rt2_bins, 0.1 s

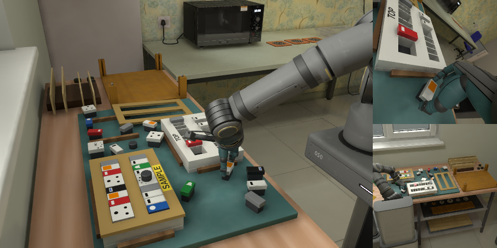R 416 -98 852, 0 0 -100, -72 -70 0, 34, tips 12 7 104, 13 71 106, 5 37 62. Base. Camera 755 488 1321, -32 -83 -46, -93 36 0

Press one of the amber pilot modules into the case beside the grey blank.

0 128 128 128 128 128 128 170 128 128 128 128 128 128 128 128 128 128 128 128
